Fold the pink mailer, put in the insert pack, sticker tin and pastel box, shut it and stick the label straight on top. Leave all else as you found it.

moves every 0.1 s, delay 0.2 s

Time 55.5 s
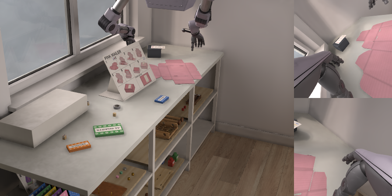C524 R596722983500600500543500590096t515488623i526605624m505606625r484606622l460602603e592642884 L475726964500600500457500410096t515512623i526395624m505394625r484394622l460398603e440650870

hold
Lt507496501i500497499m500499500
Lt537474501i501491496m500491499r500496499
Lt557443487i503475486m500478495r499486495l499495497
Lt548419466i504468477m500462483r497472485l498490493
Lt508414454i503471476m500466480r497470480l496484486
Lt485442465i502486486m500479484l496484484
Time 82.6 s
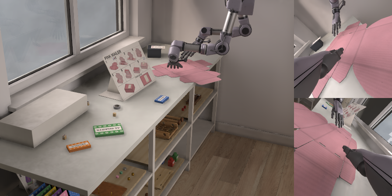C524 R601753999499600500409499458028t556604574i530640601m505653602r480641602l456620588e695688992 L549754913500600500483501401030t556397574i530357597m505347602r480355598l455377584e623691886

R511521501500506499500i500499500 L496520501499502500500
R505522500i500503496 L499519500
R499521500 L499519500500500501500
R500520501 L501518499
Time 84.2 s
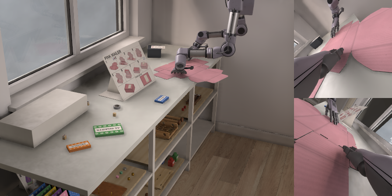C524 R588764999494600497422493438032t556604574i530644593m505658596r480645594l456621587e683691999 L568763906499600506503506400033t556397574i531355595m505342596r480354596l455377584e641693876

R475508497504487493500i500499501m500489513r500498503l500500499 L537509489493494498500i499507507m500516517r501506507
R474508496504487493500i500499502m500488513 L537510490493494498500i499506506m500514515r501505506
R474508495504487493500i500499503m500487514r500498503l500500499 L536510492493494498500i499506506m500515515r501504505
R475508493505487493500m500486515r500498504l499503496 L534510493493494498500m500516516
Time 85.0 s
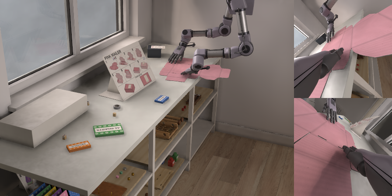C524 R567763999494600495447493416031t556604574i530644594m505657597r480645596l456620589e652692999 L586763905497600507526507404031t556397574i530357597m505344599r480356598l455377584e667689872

R486509492506493494500m500483517 L521510498493498496500m500519518r501505504
R489509493507494494500i500497504r500498504 L519510498492499496500i499505506r501504504
R494510495m500483517r500497504 L515510497m500520518
Rm500482517r500498502 Lm500520519
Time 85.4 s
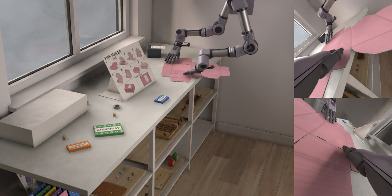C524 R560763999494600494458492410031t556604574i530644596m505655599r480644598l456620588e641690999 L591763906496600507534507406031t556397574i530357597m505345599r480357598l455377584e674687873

Rm500482518r500499502 Lm500521519r501504504
Rm500481518 Lm500521519
R504508498i500498502m500481518 L510508495i499505505m500521519
R504497498r500497503 L510498495i499504504m500522519r500502503
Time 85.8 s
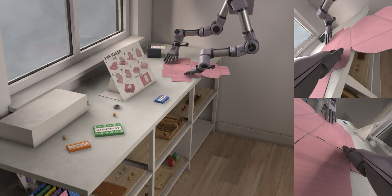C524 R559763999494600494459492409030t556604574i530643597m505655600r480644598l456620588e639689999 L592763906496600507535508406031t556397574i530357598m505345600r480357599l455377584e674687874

R504485499m500481518r501496504 L510485495m500522519
R503475499i500500499r500501498 L508475496m500520517r500500501
R502472501i500501498r500503496 L503472499i500497497m500515512r500498497
R500480501i500502498m500501499 L500480500i500496496m500510507r500497496
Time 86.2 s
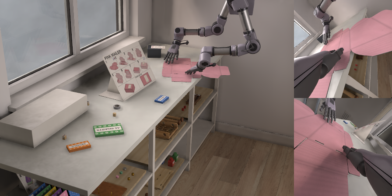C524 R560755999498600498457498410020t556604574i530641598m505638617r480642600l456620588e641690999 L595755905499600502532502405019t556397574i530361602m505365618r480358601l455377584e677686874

Rm500514488 Lm500490493
Rm500515486 L501499500i500498498m500484488
R500500499500500499500m500510489 Lm500485488
R500500500m500504495 Lm500492492
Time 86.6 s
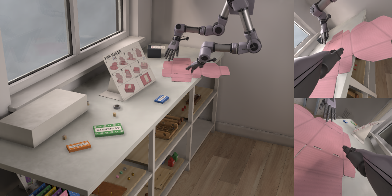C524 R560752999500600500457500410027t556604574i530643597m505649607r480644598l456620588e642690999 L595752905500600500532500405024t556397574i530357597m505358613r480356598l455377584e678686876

Lm500493493 B500499502
Rm500501499 Lm500495494 B500492511
L500501500 B501482526
B501474537
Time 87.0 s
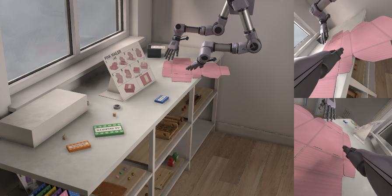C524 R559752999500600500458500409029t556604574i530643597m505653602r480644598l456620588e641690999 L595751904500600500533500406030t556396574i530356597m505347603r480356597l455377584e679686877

B501474537
B501484523
hold
hold
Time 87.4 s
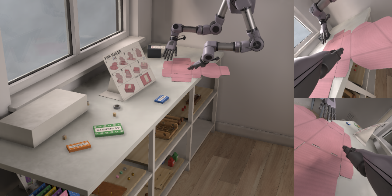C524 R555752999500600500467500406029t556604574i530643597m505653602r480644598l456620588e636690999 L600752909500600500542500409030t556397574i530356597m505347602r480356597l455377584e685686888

hold
hold
hold
hold
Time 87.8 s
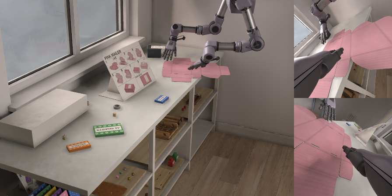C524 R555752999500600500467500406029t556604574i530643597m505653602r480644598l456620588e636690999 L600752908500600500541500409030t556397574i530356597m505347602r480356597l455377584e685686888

R495502490496495498500 L517502485505499502500
R490505481493489496500 L535503470509497505500
R487510474491487495500 L546503459511497506500
R489515478492488495500 L545503462512497506500
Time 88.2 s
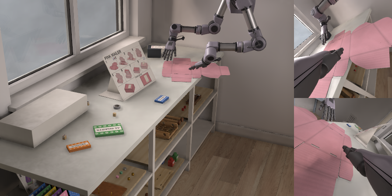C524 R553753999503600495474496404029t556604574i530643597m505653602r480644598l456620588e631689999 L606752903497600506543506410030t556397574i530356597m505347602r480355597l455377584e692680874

R492518489495493497500 L543506467512497505500
R496521494498497499500 L542509468511497505500
R501524498 L542514473510499504500
R499525501 L545521476510500504500
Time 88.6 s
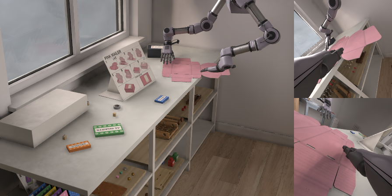C524 R550760994509599488484490402029t556604574i530643597m505653602r480644598l456620588e618683999 L623754889489597521545524414030t556397574i530356597m505347602r480355597l455377584e697660845

R499520501 L542527480510501505500
Rr500498502 L540532485510501505500
R503509501m500496505r501495507 L532540492510502505500
Ri500497503m500495506r501494508 L521549500510501504500
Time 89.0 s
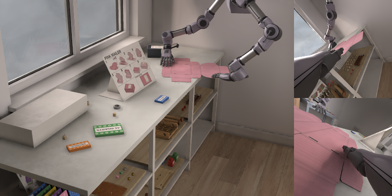C524 R549766994507599484485486402033t556604574i531645594m505659594r479649591l456621587e612679999 L640764881482593533543538418030t556397574i530356597m505347602r480355597l455377584e694658840

Ri500497504m500494508r501493509l500502497 L507547516508501503500
Ri499496505m500493509r501492510 L500538532506501501500
Rm500492510r501492511 L498524545503501500500
Rm500491511r501493509l500502496 L497510552
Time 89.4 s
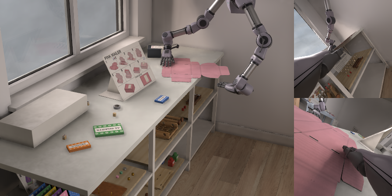C524 R549766994506598484485485402033t556604574i531645595m505659595r479649592l456621587e612679999 L645782887477587544539549422030t556397574i530356597m505347602r480355597l455377584e684676855

Ri499496505m500491511r501490511l500500499 L498500554
Ri499495505m500490512r501490512 L497496555
Rm500489512r501490512l500499500 L498487545
Rm500488513r501491511l500502498 L498474529
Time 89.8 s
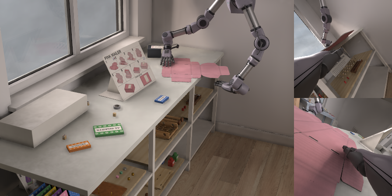C524 R549765994506598483486484402031t556604574i530644596m505657597r480648594l456619589e612679999 L643784911477587544539550423030t556397574i530356597m505347602r480355597l455377584e689679868

Ri499496505m500488513r501491510l499503497 L498462514500499500500
Ri499496505m500488513r501491510l499503496 L497456508501498501500m500500501
Rm500488513r501491510l499502497 L494452507502495501500
R505510503507501496500i500497503m500487514r501491509 L490451507502493502500
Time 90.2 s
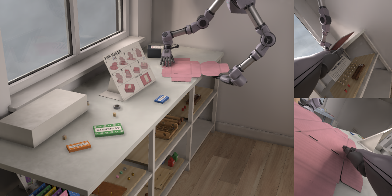C524 R549765994505598482486483402030t556604574i530642598m505656599r480646596l456621587e612679999 L642771917477587544540550423030t556397574i530356597m505346602r480356597l455377584e701672870

R505510503m500487514r501490510 L483453508501491504500
Ri500498502m500486514r501491508 L475456509501490505500m500499499
Ri500499501m500487513r501490509 L470456510500489505500
Rr501493506 L468455510500489505500m500501500l500501500
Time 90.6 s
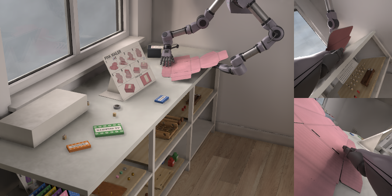C524 R549765993505598481486482403029t556604574i530641599m505654601r480645598l456620588e612679999 L635751920469585542547552429030t556397574i530356597m505346602r480356598l456377585e711662869

Rm500487513r501494505 L469456509499489504500m500501501
Ri500501500r501495504 L469457508499490504500
Rr501496503 L467457508498490503500
Rr500496502 L467462508498491502500
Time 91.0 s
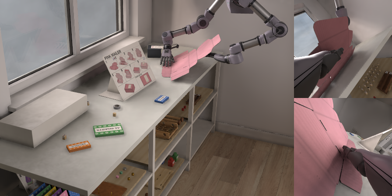C524 R549765994505598481486482403029t556604574i530642598m505655601r480645598l456620588e612679999 L622733923458584536554554436030t556397574i530356597m505347602r480357599l456378585e717658878

Ri500497503r500497502 L483482504499495501500r500498498
Rt501499501i500499500m500485514r500498501 L511511498501502500500l500500501
Ri500497502r500496502 L532534492501508499500r500497498
Ri500500499r500498501 L535542492502509498500r500498498
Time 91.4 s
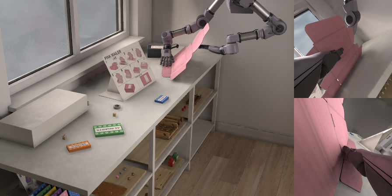C524 R549765994506598482486483402030t554605574i530643598m505656599r480646595l456620588e611679999 L615726925455583532557554438030t556397574i530356597m505347602r480356598l456378585e719658887

Rm500483517r500497503 L531545492502509498500
Ri500499501m500483517r501496505 L530547492502509497500r500498498
Rm500482518 L529546492501510496500
Rm500481519r501495506 L530546492500510495500r500498497
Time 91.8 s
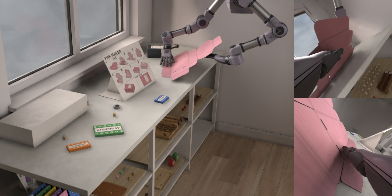C524 R549765994506598482485483402032t556604575i530643596m505657598r480647593l456620588e611679999 L629744922462584539550555433030t556397574i530356597m505347602r480354597l456378586e714660872

Rm500480519r501495506 L528545493500508496500r500499499
Ri500498502m500479519r501494507 L525548494500507496500
Ri500498502m500479519 L519549496500505497500r500498497
Ri500498503m500479519r501494507 L511549498r500500499
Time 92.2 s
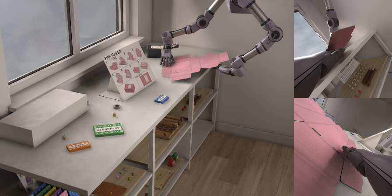C524 R549765994506598482486483403031t556604575i530643597m505656599r480646594l456621587e611679999 L640763919471585543545552427030t556397574i530356597m505347602r480354596l456378586e706668871

R504499504507500499500m500479519r501494507 L506537499
R505483503508497502500m500478520r501494508 L502518500
R510476501507496506500i500501499r501495506 L503504500r500499498
R525485494503498510500i500502498m500488510r500502499 Lr500499498
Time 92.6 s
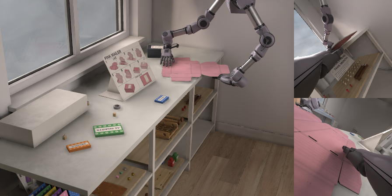C524 R549760994503599485489486402023t556604575i530641600m505642613r480640602l456621587e616682999 L643778919473585544544552427030t556397574i530356597m505347602r480356599l456378586e697676874

R534499489499500512500i500502498m500494503r500505495 Lr500498497
R533515488498501510500m500504497 Lr500498497
R519525491498501507500m500515488
R508531495498501504500m500517485 Lm500500499
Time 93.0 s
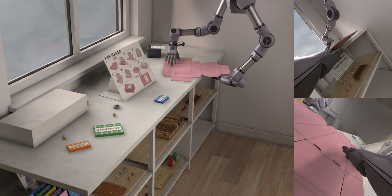C524 R560761990488598484491483402023t556604575i530643597m505640615r480644598l456621587e637691999 L644778919473586544544551426030t556397574i530356597m505347603r480358601l456378586e697676874

R505531498
R503520499i500500499m500502498 Lm500499498
R504513499i500497503m500499502l499503496 Lm500499499
Ri499496505m500497503r500497504l500501499 Lm500501500
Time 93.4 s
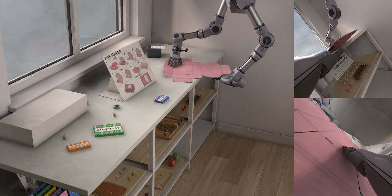C524 R560768989485596478491477403034t555604574i531648591m505658596r480647594l456621587e636690999 L643778919473586544544552426030t556397574i530356597m505347602r480358601l456378586e697676874

Rm500497504r500496504l500501498 Lm500500501
Ri499496506m500496505r501496505l500502498 Lm500501501
Ri499495507r501495506 Lm500499500
Ri499494508m500495507r501496505 L502500497
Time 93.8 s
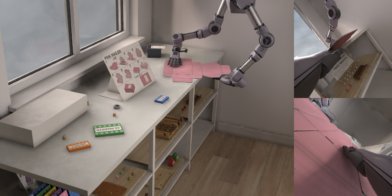C524 R560768989486596477491476403034t556604574i531648591m505658596r480647594l456622586e635690999 L643778919473586544544552426030t556397574i530356597m505347602r480358601l456378586e697676874

Ri499493509m500494507r501494507
Ri499492510m500494508 L502500497m500501500
Ri499491510m500493508r501494507
Ri499491510m500493508r501494507 Lm500501501
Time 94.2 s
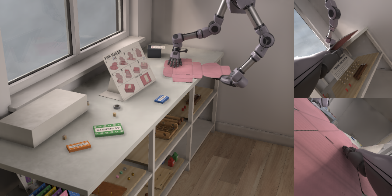C524 R560768989485596477492475403034t556604575i531647592m505657597r480646595l455623584e635690999 L643778919473586544544552426030t556397574i530356597m505347603r480358601l456378586e697676873

Ri499490511m500493508r501493507 Lm500499499
Rt500501500i499490512m500491510r501493507
Ri499489512m500490511
R505510501507500498500i498488513m500489511r501493507 L501498500
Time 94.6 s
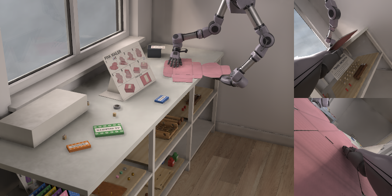C524 R560768989485596476492475404033t556604575i531646593m505656598r480645596l455623584e636690999 L643778918473586544544552426030t556397574i530356597m505347602r480358601l456378586e697676873

Rt501500500m500489511r501493508 L499483505502494500500
Ri498487513m500489511r501494507 L495467512504486499500
R505511502i498487513r501494507 L482466515504483500500
Rt501500500i498486514 L465477515503483501500
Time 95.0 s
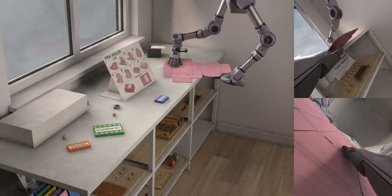C524 R560768988485596475492474404031t557604574i531645595m505654600r480644598l455623584e635690999 L641770921469585543553553434030t556397574i530356597m505347602r480358601l456378586e702672874

Rt499500500m500489511r501495506 L451489513502486501500
Rr501495505 L449496512501488501500
Rt499500500i498485515m500489511 L459497508497489504500m500497496r500498497
Rt498501500m500489512r500498502 L472495504491489507500m500495495r500497496
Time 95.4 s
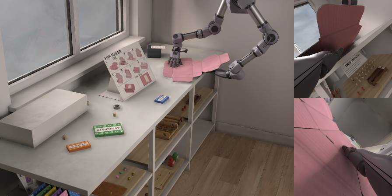C524 R560767988485596475492473404031t556604574i531645595m505654601r480643600l455623584e635690999 L625766926461584539563555445028t556397574i530356597m505350606r480358601l456378586e703674880

Ri498485514m500490511r500497503 L481494501486491507500m500496496
Rt499500500r500497503 L483493496484492506500m500497496r500497496
Rt501500500 L483493490482495505500
Ri498485514r500498502 L483492486481498503500m500498497r500498496
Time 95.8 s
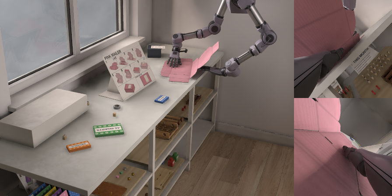C524 R559767989485596475490473404029t554605574i530644596m505654602r480643599l455623584e635690999 L614763925448583520564554445031t556397574i530356597m505346602r480356599l456378586e704674886

Rm500490510 L482492486482502501500m500500499
L480491487484504500500m500498497r500497495
Rr500499501 L477491488484507499500m500498497r500497495
Ri498484514 L473492488484509498500m500498497r500497494
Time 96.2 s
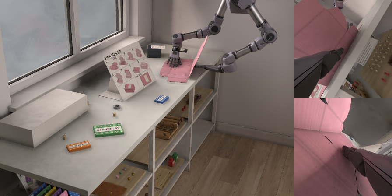C524 R559767989485596475489474404030t556604574i530644596m505654602r480643599l455623584e635690999 L606759920444583501560542432030t556397574i530356597m505348604r480356599l456378586e706673894

Rm500489510 L469496489485509496500m500497496r500496493
Rr500499501 L468501491486509493500m500497497r499496492
Ri498484515 L470506494489508491500m500497496r499496492
L474510496491507490500m500500499
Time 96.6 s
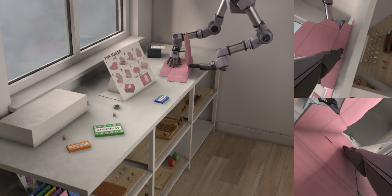C524 R559767988485596475489474404029t556604574i530643596m505653602r480644599l455623584e635690999 L593757915446584492550524417030t556397574i530356597m505347602r480353595l456378586e698678901

Rm500489511r500500501 L482510497494504492500r500501502
Rr500500501 L491507498r500502505
Rr500499500 L497506500m500503503
Rr500500499 Lm500504505r500503505
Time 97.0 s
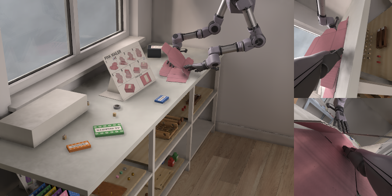C524 R559767988485596475489473404029t556604574i530643597m505653602r480645598l455623584e635690999 L586759914452587492544516412033t556397574i530356597m505342596r479352593l456378586e690683900

Rr500499500 Lm500504506
Rr500500499 Lm500505507r500503503
Rr500501498 Lr500504504
Rr500501498 Lm500506508r500502502
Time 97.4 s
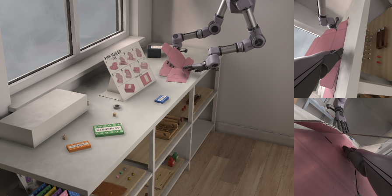C524 R559767988485596475489473404029t556604574i530643597m505653602r480644599l455623584e635690999 L586759914452587492543516411032t556397574i530356597m505342596r480354596l456378586e690683900

Rr500501498 Lm500506508
Rm500490510r500501497 Lm500508509
Rr500501497 Lm500509511r500502502
Rr500501496 Lm500510511
Rm500490510r500502495 Lm500510511
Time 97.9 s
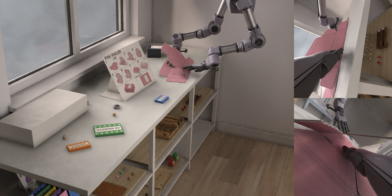C524 R559767988485596475489473404029t556604574i530643597m505653602r480644599l455623584e635690999 L586759914451587493543517411032t556397574i530356597m505343597r480355597l456378586e690683899

Rr500503494 Lm500511512
Rm500490510r500500499
Rr500500502 Lm500511512
Rr500500502 Lm500512513
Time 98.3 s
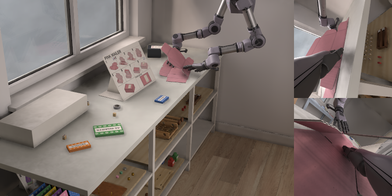C524 R559767988485596475489473404029t556604574i530644597m505653602r480646594l455623584e635690999 L586759914451587493543517411031t556397574i530356597m505344598r480356598l456378586e690683899

Rr500498503
Rr500498502 Lm500513514
Ri498483515 Lm500514514r500499500
Rr500500501 Lm500514515r500499499
Lm500514515
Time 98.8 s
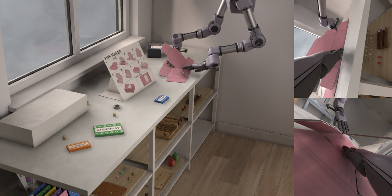C524 R559767988485596475489473404029t556604574i530643597m505653602r480645597l455623584e635690999 L586759914451587493543517411031t556397574i530356597m505344599r480356598l456378586e690683899

Lm500515515r500499498
Rr500500499 Lr500499498
Rr500497502
Rr500499500 Lr500498497
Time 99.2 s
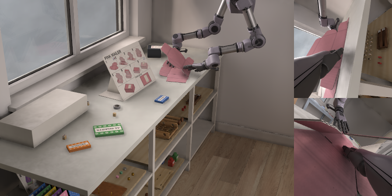C524 R559767988485596475489473404029t556604574i530643597m505653602r480645597l455623584e635690999 L586759914451587494543518411031t556397574i530356597m505345601r480357600l456378586e690683899

hold
Rm500491510r500499501 Lm500515514r500497496
Rr500500501 Lr500497495
Rr500499502 Lr500497495
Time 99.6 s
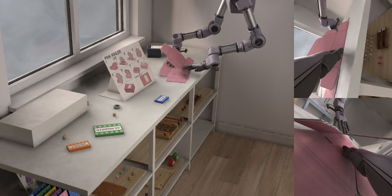C524 R559767989485596475489473404029t556604574i530643597m505654602r480644597l455623584e635690999 L586759915451587494543518411031t556397574i530356597m505346601r480357600l456378586e690683899

Rr500500501 Lm500515515r500497494
Rm500490511 Lm500516515
Lr500498496
Rm500488512r500497503 Lr500500501
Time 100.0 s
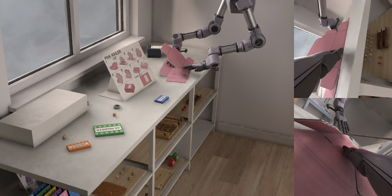C524 R559767989485596475489473404030t556604574i530643597m505654602r480645597l455623584e635690999 L586759915451587494543518411031t556397574i530356597m505345601r480355596l456378586e690683899

Ri498483515m500490509
Rm500486513r500498502 Lm500516515
Rm500490510r500501498 Lm500517516
Rm500491509
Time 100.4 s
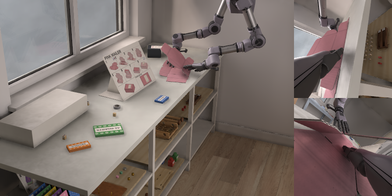C524 R559767988485596475489473404029t556604574i530643597m505653603r480644598l455623584e635690999 L586758915451587494543518411031t556397574i530356597m505346601r480355597l456378586e690683899

Rm500491508
Rm500491508
Rr500500501
Rm500491509 Lm500518516
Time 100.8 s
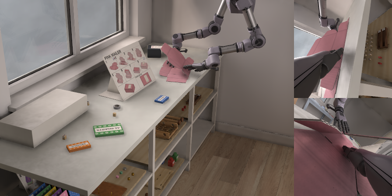C524 R559767988485596475489473404029t556604574i530643597m505653602r480645597l455623584e635690999 L586758915451587494543518411031t556397574i530356597m505346601r480355597l456378586e690683899

hold
hold
Rm500490511r500499501 Lm500518516
hold
Ri498482516m500490510 Lm500518517
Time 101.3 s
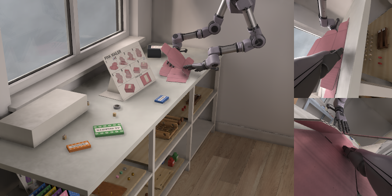C524 R559767988485596475489474404029t556604574i530643596m505653601r480645597l455623584e635690999 L586758915451587494543518411030t556397574i530356597m505346601r480355597l456378586e690683899

Rr500499500
hold
hold
Rr500499501
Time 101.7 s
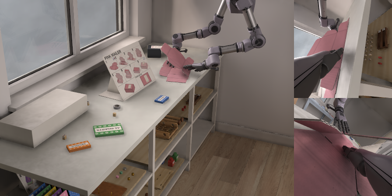C524 R559767988485596475489473404029t556604574i530643597m505653602r480644597l455623584e635690999 L586758915451587494543518411030t556397574i530356597m505346602r480355597l456378586e690683899

Rr500500501
Rr500499501
Rr500500501
hold
Lm500519517
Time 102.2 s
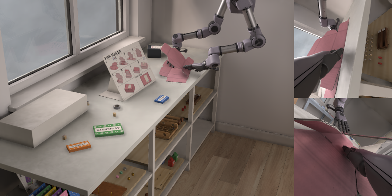C524 R559767988485596475489473404029t556604574i530643597m505653602r480645597l455623584e635690999 L586758915451587494543518411030t556397574i530356597m505346602r480355597l456378586e690683899

Rr500498502
Rr500497503
Rr500498502
Rr500500499
